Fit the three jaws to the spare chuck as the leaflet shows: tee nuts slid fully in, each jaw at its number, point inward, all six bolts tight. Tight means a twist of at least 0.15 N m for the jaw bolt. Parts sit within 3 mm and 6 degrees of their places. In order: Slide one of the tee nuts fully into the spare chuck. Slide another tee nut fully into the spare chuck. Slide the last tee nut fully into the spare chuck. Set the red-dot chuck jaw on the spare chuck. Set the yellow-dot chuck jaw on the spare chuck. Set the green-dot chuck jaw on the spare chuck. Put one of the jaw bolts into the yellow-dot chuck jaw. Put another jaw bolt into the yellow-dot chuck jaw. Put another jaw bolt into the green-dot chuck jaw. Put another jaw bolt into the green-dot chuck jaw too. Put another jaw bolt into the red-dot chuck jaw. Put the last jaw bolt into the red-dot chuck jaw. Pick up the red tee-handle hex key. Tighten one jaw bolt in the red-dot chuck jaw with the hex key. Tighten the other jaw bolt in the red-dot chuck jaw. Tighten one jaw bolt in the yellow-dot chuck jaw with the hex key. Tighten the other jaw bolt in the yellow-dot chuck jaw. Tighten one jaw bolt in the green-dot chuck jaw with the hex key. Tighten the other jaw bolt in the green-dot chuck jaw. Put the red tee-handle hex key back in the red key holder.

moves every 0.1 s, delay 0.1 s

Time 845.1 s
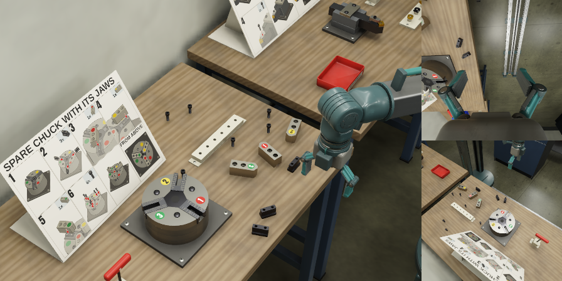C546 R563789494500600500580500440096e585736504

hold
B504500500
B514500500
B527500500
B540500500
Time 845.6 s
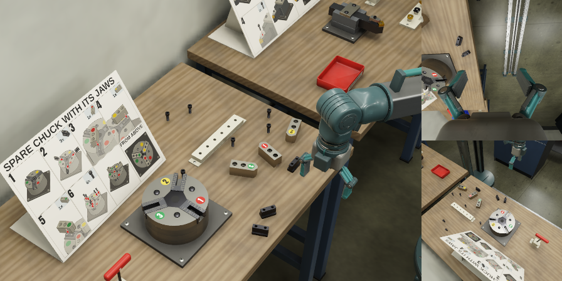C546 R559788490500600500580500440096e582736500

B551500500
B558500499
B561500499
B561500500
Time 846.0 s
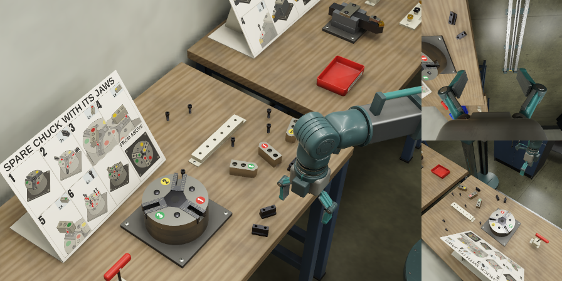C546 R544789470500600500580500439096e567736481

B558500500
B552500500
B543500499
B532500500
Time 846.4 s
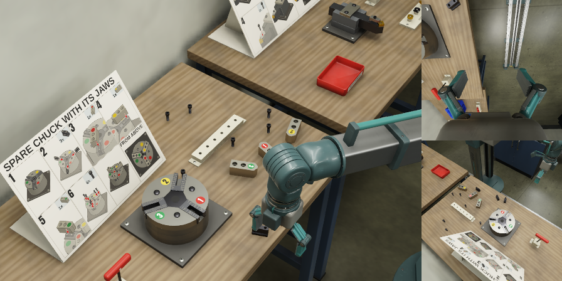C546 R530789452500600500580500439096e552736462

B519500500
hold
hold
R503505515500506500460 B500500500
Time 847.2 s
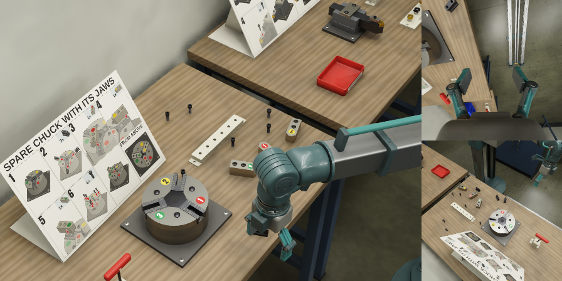C546 R529794460500600500564500424068e552741469

R510527562500537500460
R509527563500537500500
R510527564500537500500
R510527563500537500500
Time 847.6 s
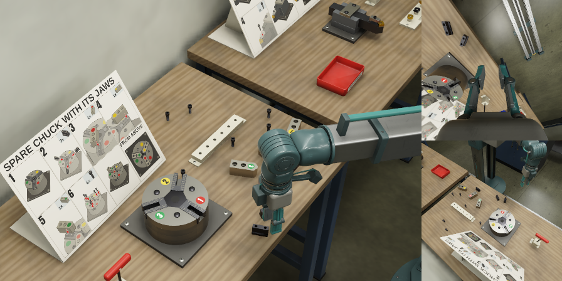C546 R532803482500600499526499403028e556749488

R510528561501536500500
R509528555501534500500
R507529547501530500500
R505528533500521500500
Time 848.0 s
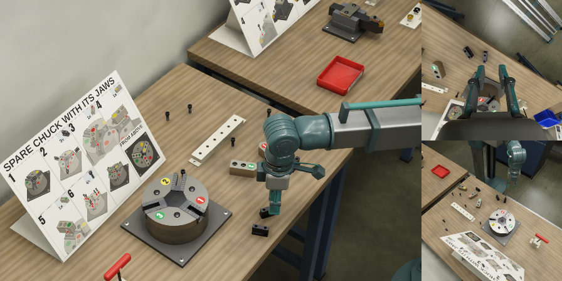C546 R535813501500600500486500401028e560757505

R503525520500513500500
R502517509
hold
hold
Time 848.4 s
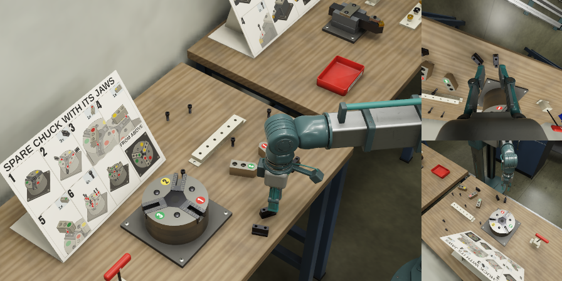C546 R536820506500600499474499403028e561763509

hold
hold
R495516496500498500500
R491531493500497500500
R489539492500497500500
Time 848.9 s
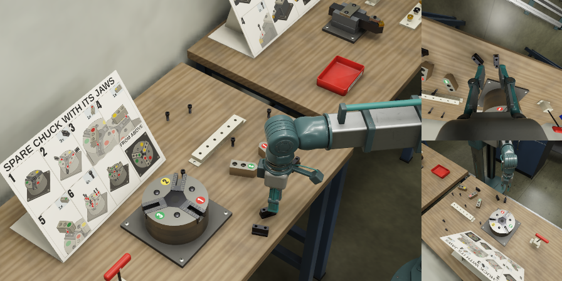C546 R536821506500600499475500403028e561764509

R490537493
R494524496500498501500
R497512498
R499504499
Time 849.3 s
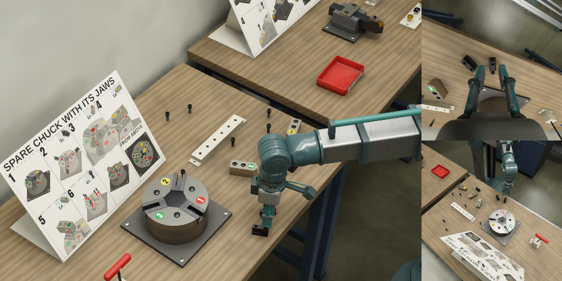C546 R532833503500600500478500402028e557774507

R500501500500500500500
hold
R500500500
R500505500
R500515499
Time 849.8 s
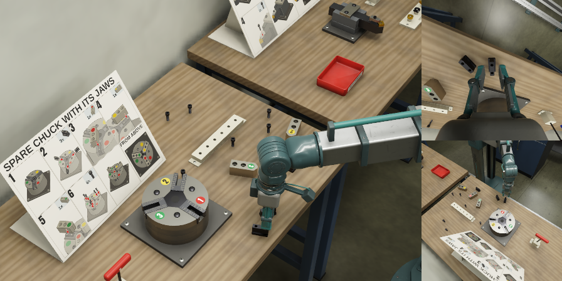C546 R532834503500600500478500402028e557775507

R500523499
R500526500
R500521500
hold
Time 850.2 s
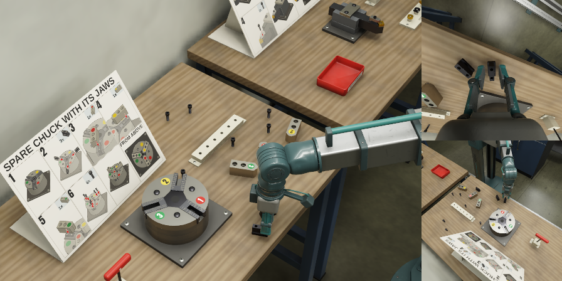C546 R532841503500600500478500402028e557782506

hold
hold
R500501500500500500472
hold
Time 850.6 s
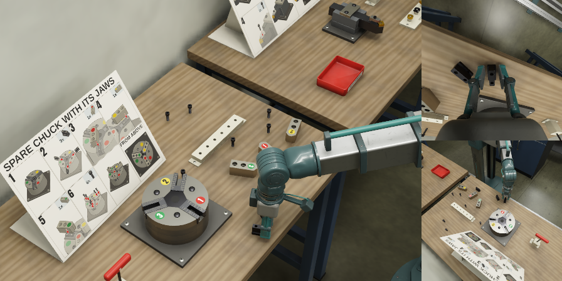C546 R532843503500600500478500402028e557782506

hold
hold
hold
hold
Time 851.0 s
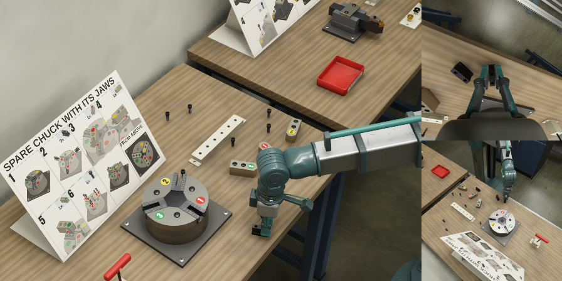C546 R532843503500600500478500402011e557783506

hold
hold
R494488497
R486475494500501499500
R472464487499508496500
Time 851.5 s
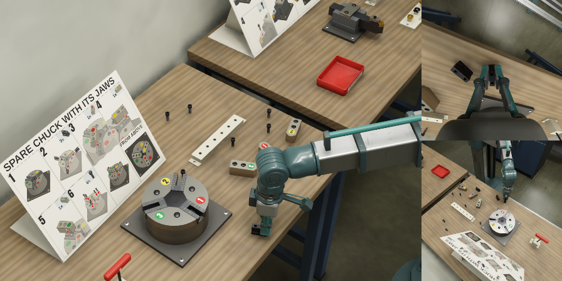C546 R530840502500600500478500402011e555780506

R459460481498516492500
R449461477496523490500
R445464476495525489500
R448472478495523490500
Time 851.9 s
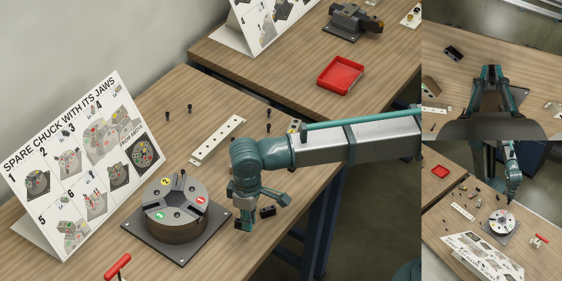C546 R515827496509599495457499410011e535769502

R455481484495520491500
R465493494496514494500
R475501504498509496500
R486504506
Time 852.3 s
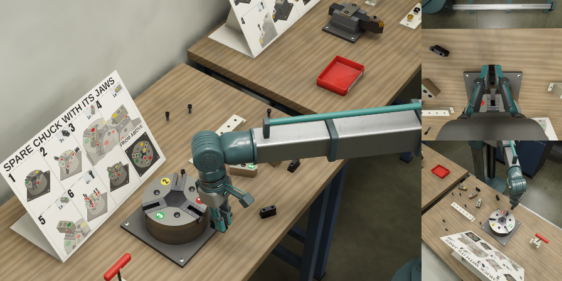C546 R502823492516598488441500420011e517767502

R493502505
R498501502
R500500501500500501500
hold
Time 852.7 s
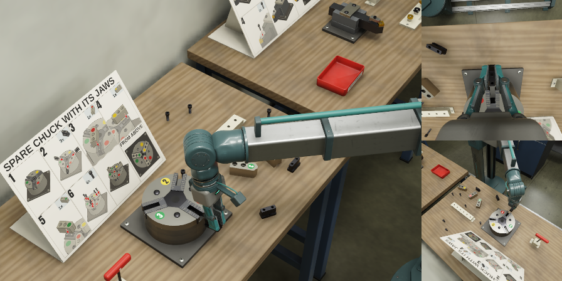C546 R500824493517598488439500420011e516767503

hold
hold
R499500501
R497500502
R495500504
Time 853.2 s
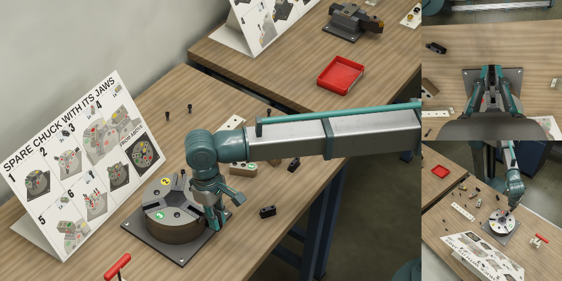C546 R500824494516598488439500420011e516767503

R494500505
R494499505
R495499504
R495499503
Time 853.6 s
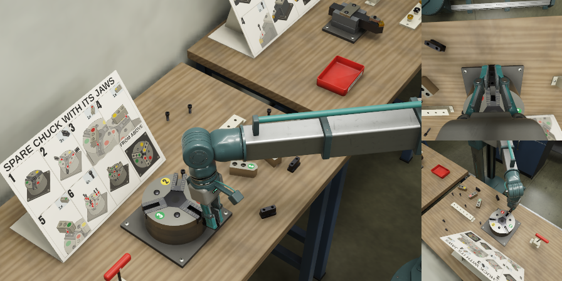C546 R498824495516598487439500420011e514767505

R496500503
R497500503
hold
R499499501
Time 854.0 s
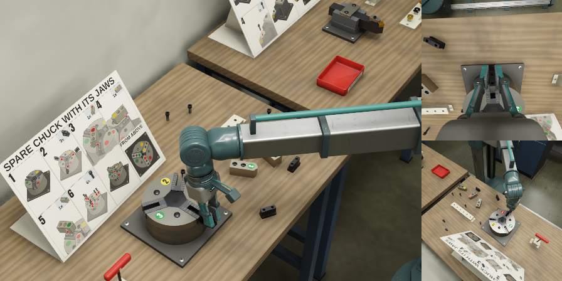C546 R497824496516598488440500420011e513767506

R499497500
R500497500501500502500
R501499499504500506500
R502501499508500510500
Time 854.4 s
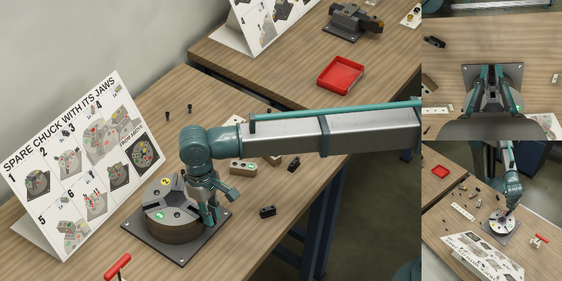C546 R497823496515598488440500420011e514767505

R502502498509500512500
R501502499509500511500
R500502501507500509500
R498502502
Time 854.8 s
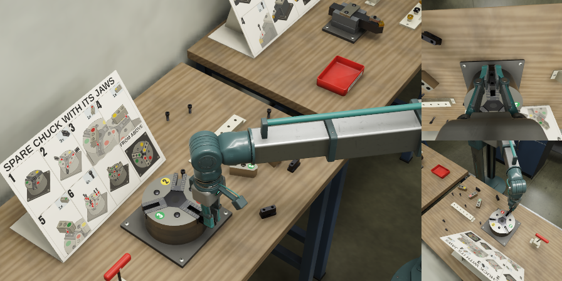C546 R497825496503600498440500420011e521767500

R496501503502500503500
R495501503
R495500504
R495500504
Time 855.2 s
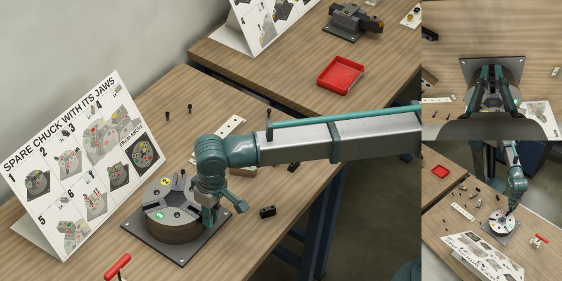C546 R496825497499600500439500420011e521767500

R495500504
R495500503
R496500503
R496500503
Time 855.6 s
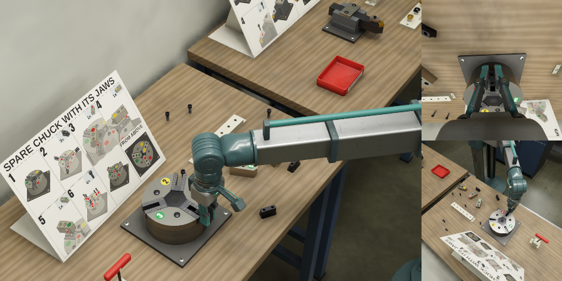C546 R495825498499600500440500420011e520767501

hold
hold
hold
R500500500500500500510
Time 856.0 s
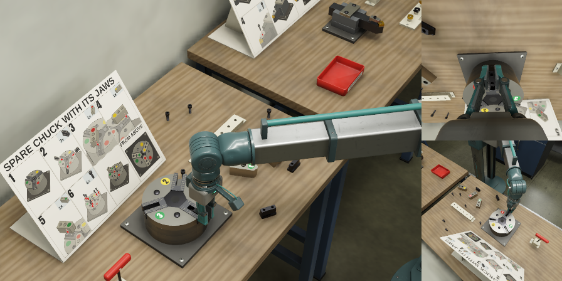C546 R494825499499600500440500420011e519767501

R500500500500500500508
hold
hold
hold
R503500498
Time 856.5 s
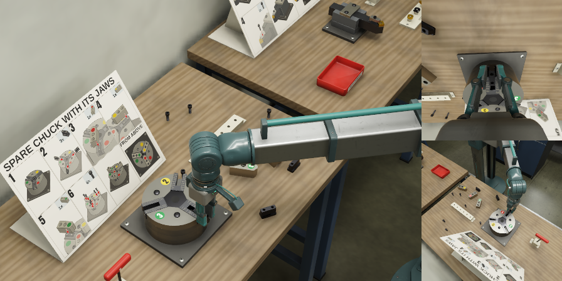C546 R494825499499600500440500420019e519767501

R507500495
R511500492
R512500491
R509500493
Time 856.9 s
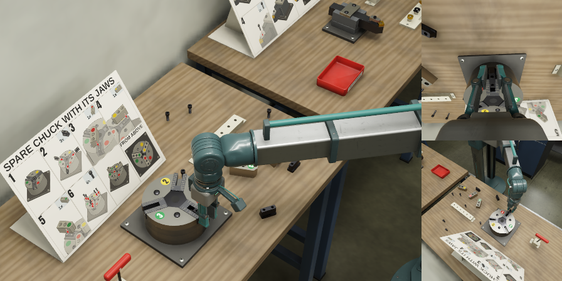C546 R496825497499600500439500420019e522767500

hold
hold
R500500500500500500480
hold
hold
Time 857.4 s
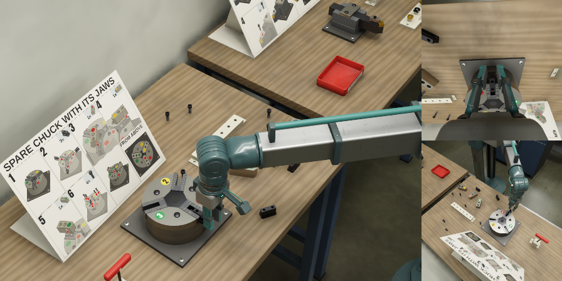C546 R498825496499600500440500420019e523767499

hold
hold
hold
hold
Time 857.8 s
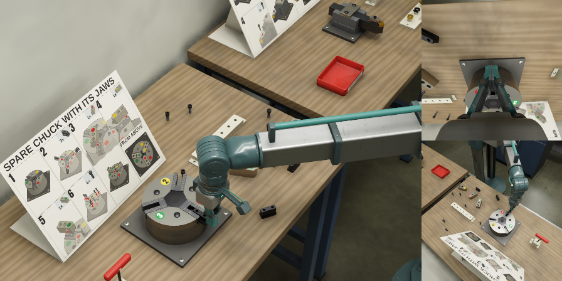C546 R498825496499600500440500420000e523767499

R497500502
R495500504
R492500506
R492500507
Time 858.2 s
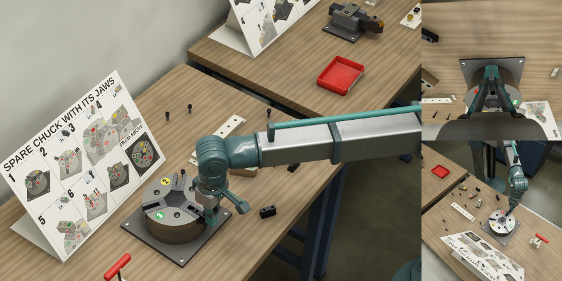C546 R497825496499600500440500420000e521767500

R492500506
R493500505
R494500504
R495500503
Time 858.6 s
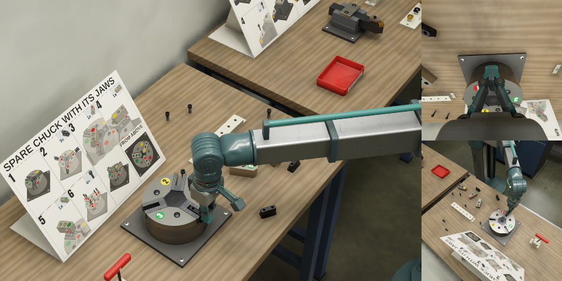C546 R494825498499600500440500420000e519767501

hold
hold
R509493502500496500528
R521487505500490500500
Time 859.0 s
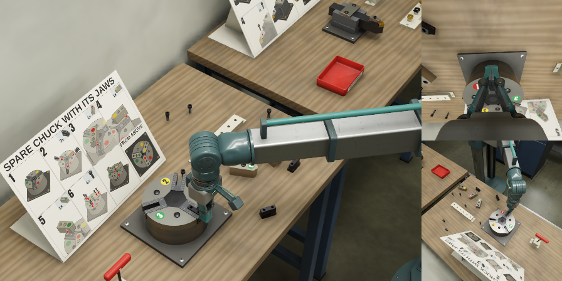C546 R493825499500600500440500420000e519767502

R540490515500476500500
R553499525500462500500
R561509533500452500500
R563514535500448500500
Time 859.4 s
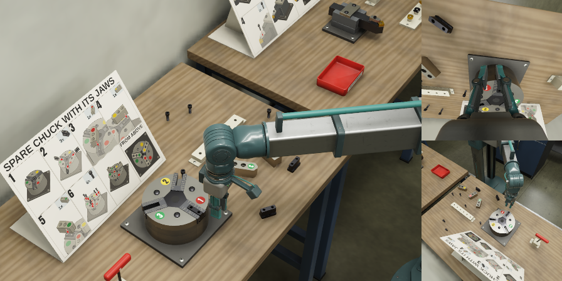C546 R507823504499600500466500406028e534766508

R559518533500449500500
R552520529500454499500
R537523521500466499500
R523523514501478499500
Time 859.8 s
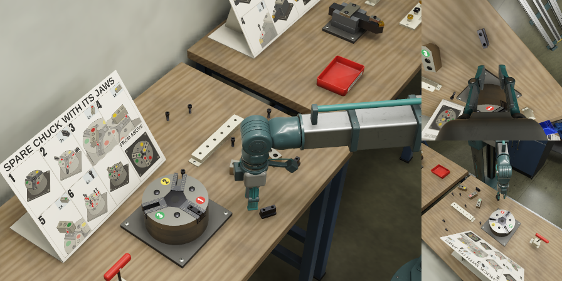C546 R526829515500600499523499403028e552771517

R512517506
R504509502
R501503501500499500500
R500501500
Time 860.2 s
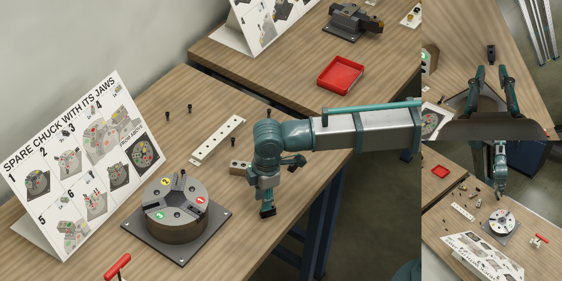C546 R530834518500600500536500407028e555775518

hold
hold
R501510500
R501520500
R500526500
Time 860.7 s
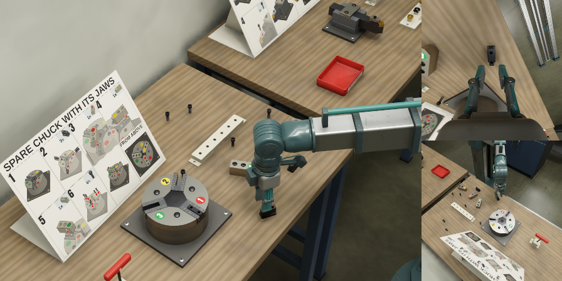C546 R530836518500600500536500407028e555777518

R500524500
R500516500
hold
hold
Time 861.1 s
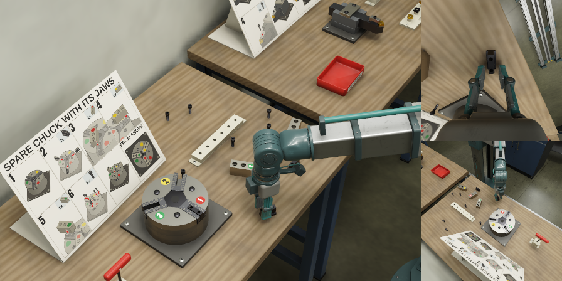C546 R530843518500600500536500407028e555782518

hold
R500500500500500500472
hold
hold
hold
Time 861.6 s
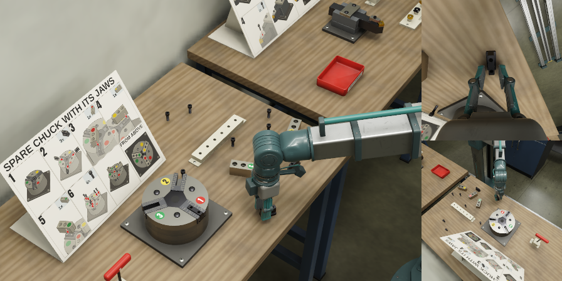C546 R530843518500600500536500407021e555782518

hold
hold
hold
hold
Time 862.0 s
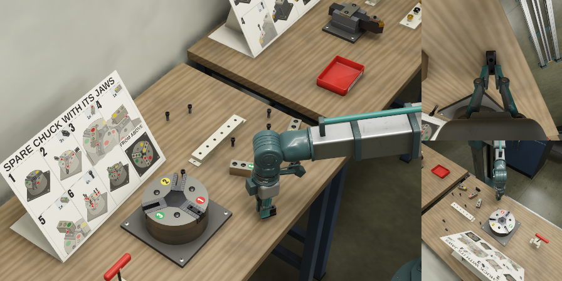C546 R530843518500600500536500407011e555782518

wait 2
R492489505500501500500
R483479510500505501500
R471473518500520502500
R461474523499538504500
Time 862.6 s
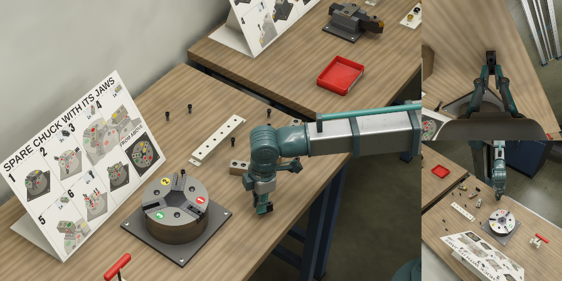C546 R526838520499600500529500404011e551778521

R454478527500550505500
R451480528500555506500
R451482529501557506500
R451483530502558505500
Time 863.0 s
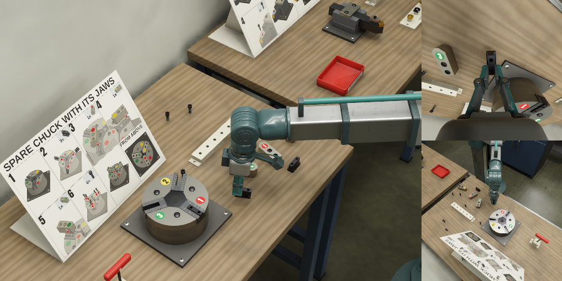C546 R510831530493600502469500405011e539772528

R451483530504558505500
R451483530504557504500
R451483530505557504500
R451484529505557503500
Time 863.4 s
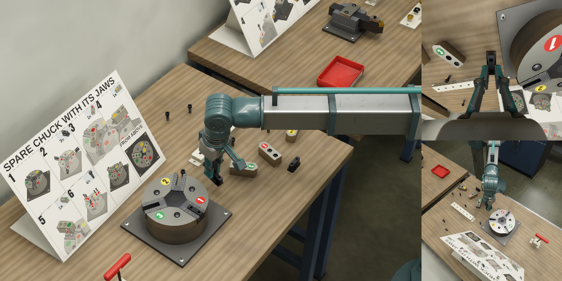C546 R495826539493599510421500439011e527769531

R454488526506556502500
R460494519506552501500
R473500505505539501500
R485504492503524501500
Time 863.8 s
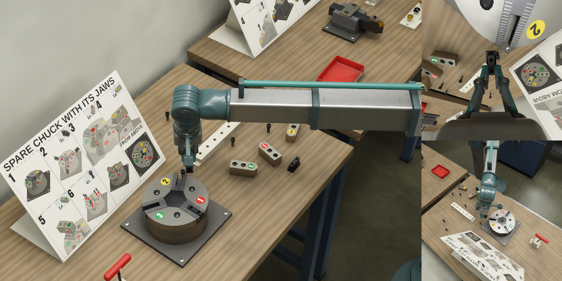C546 R479823547501598520400501503011e504766534

R495504489
R499503492
R500501498500501500500
hold
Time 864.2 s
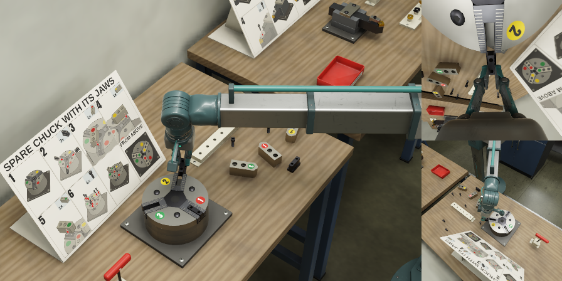C546 R478824544502598521401500512011e502767531

hold
R500500499
R500500497
R500500495500501500500
R500499494
R500499495
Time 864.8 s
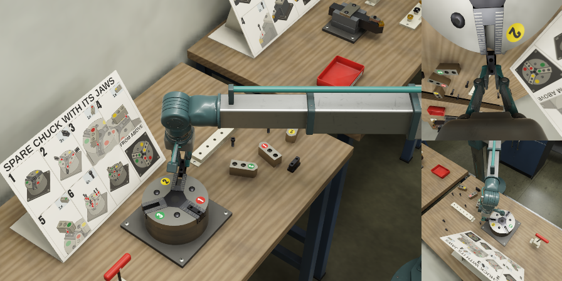C546 R478824543503598521401500513011e501767530

R500499496
hold
R500499498
R500497499
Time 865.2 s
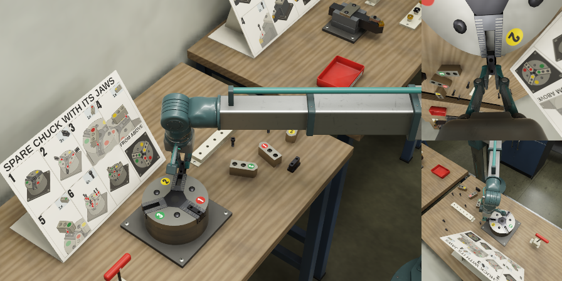C546 R478824542503598521401500513011e501767529

R500497500497500500500
R500499502492500501500
R500501503487500502500
R500502503485500502500
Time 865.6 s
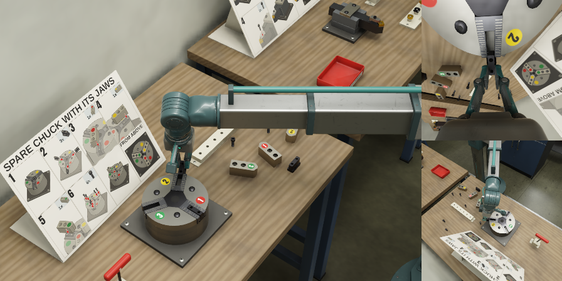C546 R478824542502599516401500513011e502767533

R500502501486500502500
R500502499489500501500
R500502497493500501500
R500501495
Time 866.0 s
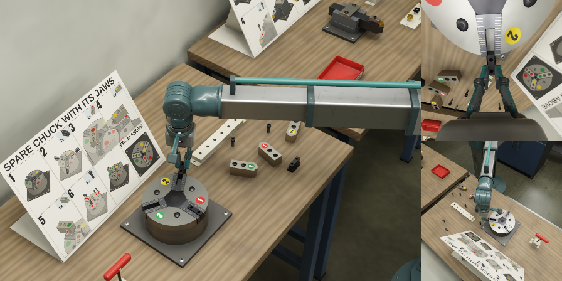C546 R478825542500600501401500513011e503767540

R499501494
R499500493
R499500493
R500500493
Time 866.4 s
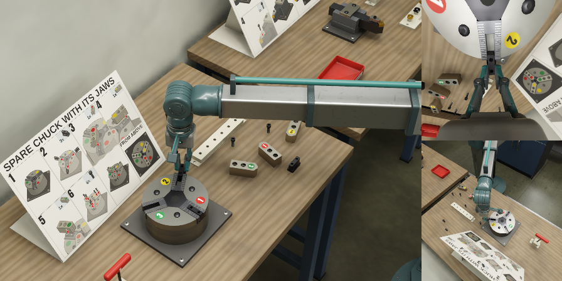C546 R477825540500600499401500513011e502767538

R500500494
R499500495
R499500496
hold
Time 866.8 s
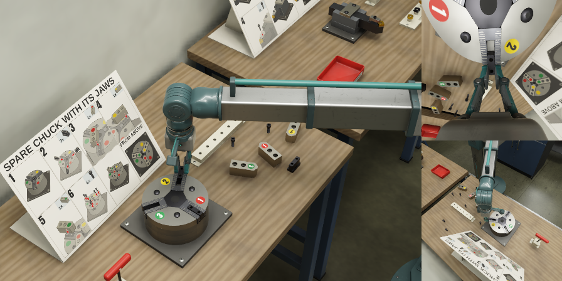C546 R477825538500600499401500513011e502767537

hold
hold
R500500500500500500510
R500500500500500500508
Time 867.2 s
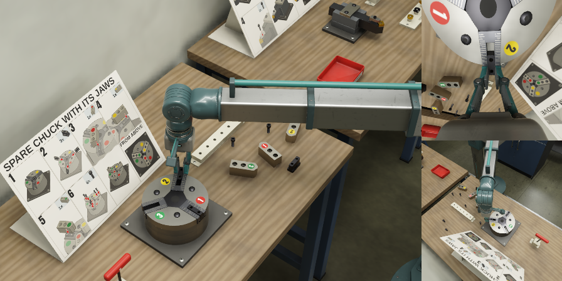C546 R477825538500600499401500513012e502767537

hold
hold
hold
R501500504
